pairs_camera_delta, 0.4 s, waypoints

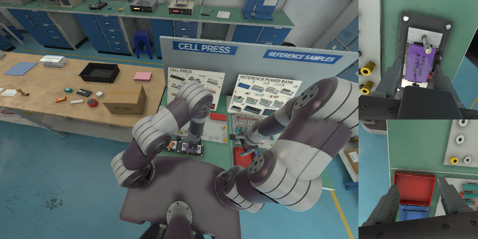R 337 158 669, 1 52 85, -10 -85 52, 67. L 84 177 791, 1 53 85, -17 83 -52, 57. Base. Camera 1643, 0 -53 -85

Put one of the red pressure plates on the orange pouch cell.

R: position x=+0 y=+1 z=-1 rotation rx=+0.0 ry=+0.0 rz=+0.0 | L: position x=-6 y=-54 z=-40 rotation rx=+0.0 ry=+0.0 rz=+0.0 grip=+6 | base forward=+0 left=+0 turn_left=+0.0
